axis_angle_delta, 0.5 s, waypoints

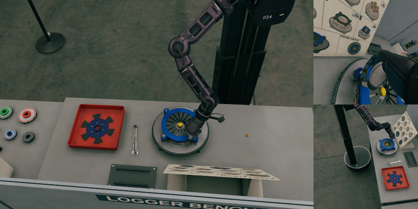R 421 -403 958, 0 0 -100, 50 -87 0, 5, tips 14 25 91, 15 46 92, 6 38 52, -9 36 47, -18 35 43. Base. Camera 1072 -592 2170, -58 3 -81, 16 98 -7

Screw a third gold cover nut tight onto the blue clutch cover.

position: 0.0 0.0 -0.6; gripper: 0.0; thumb: 0.0 0.2 -0.1; index: 0.1 -0.6 -0.4; middle: 0.0 0.0 0.0; ring: 0.0 0.0 0.0; little: 0.0 0.0 0.0
base: 0.0 0.0 0.0
